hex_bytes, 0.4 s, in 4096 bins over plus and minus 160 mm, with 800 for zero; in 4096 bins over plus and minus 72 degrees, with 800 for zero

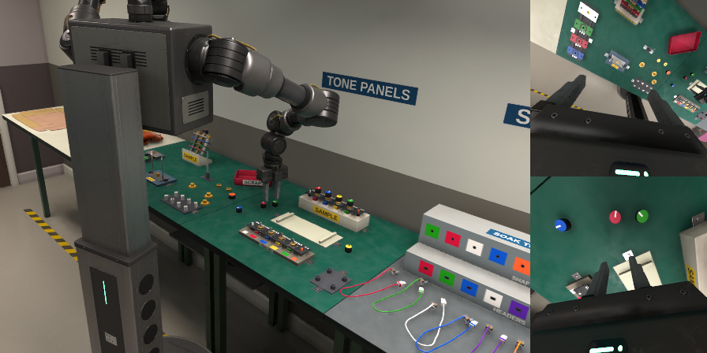R 44 699 1510, 0 100 -1, 86 1 51, 36. L -430 256 1892, 0 100 0, 88 0 -47, 110. Base. Camera 778, 1 38 93, 100 -3 0

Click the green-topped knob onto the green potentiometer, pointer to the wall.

A49A668FE7F9806554ACA800800800800800800000800800800
